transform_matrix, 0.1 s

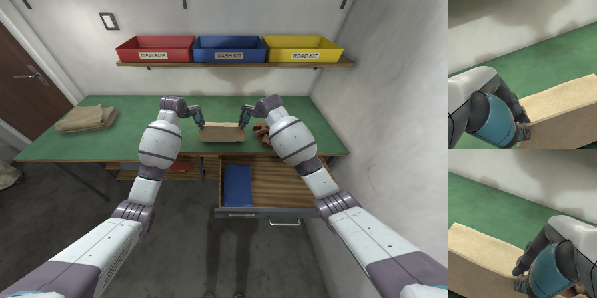R 845 -102 917, 4 29 -96, 100 0 4, 0, tips 20 47 153, 30 64 155, 5 61 154. L 846 126 915, 4 -28 -96, -100 0 -4, 0, tips 22 -51 154, 28 -67 155, 6 -65 154. Base. Head 0 49. Camera 181 -1 1464, 66 0 -75, 0 -100 0
right matrix: -0.012 0.999 0.040 0.845 0.958 0.000 0.285 -0.102 0.285 0.042 -0.958 0.917; gripper: 0.000; thumb: 0.020 0.047 0.153; index: 0.030 0.064 0.155; middle: 0.005 0.061 0.154
left matrix: -0.009 -0.999 0.040 0.846 -0.961 -0.002 -0.276 0.126 0.276 -0.041 -0.960 0.915; gripper: 0.000; thumb: 0.022 -0.051 0.154; index: 0.028 -0.067 0.155; middle: 0.006 -0.065 0.154
base: 0.000 0.000 0.000
head: -0.001 0.848

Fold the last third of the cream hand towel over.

right matrix: 0.012 0.999 -0.043 0.865 0.961 0.000 0.277 -0.102 0.277 -0.045 -0.960 0.915; thumb: 0.025 0.082 0.137; index: 0.028 0.042 0.145; middle: 0.007 0.051 0.149
left matrix: 0.017 -0.998 -0.053 0.865 -0.961 -0.002 -0.276 0.128 0.275 0.055 -0.960 0.914; thumb: 0.026 -0.086 0.138; index: 0.029 -0.042 0.144; middle: 0.007 -0.053 0.148
